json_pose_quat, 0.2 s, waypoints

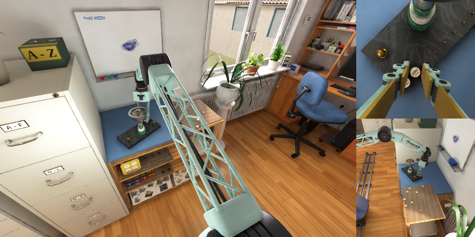R 1011 -122 58, -18 13 -98, 58 81 0, 29. Base. Camera 53 164 817, 67 -42 -62, -54 -84 0
{"arm": {"position": [1.011, -0.122, 0.058], "rotation": [0.104, -0.305, -0.946, -0.034], "gripper": 0.029}, "base": [0.000, 0.000, 0.000]}

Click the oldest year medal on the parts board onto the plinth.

{"arm": {"position": [1.011, -0.122, 0.064]}}
